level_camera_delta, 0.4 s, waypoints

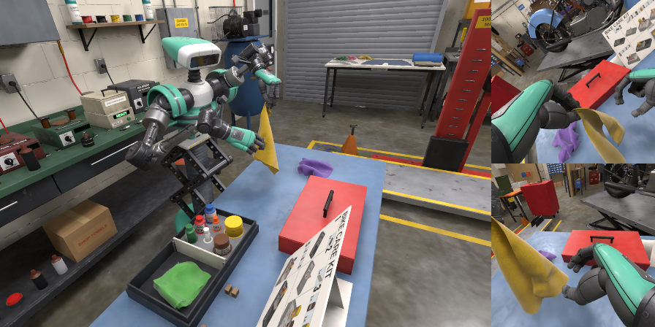R 13 423 890, 35 71 61, 87 0 -49, 33, tips 15 23 125, 23 71 125, 7 70 125, -10 40 66, -21 40 59. L 75 300 987, 1 98 -19, -73 14 67, 0, tips 15 -42 125, 25 -50 125, 7 -51 127, -10 -43 56, -22 -41 51. Base. Camera 663, -3 49 87, 100 5 0

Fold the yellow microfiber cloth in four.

R485523490503500498500t500500500i500500500m500500500r500500500l500500500 L500500500500500500501t503470486i495512494m497518490r500500500l501500500
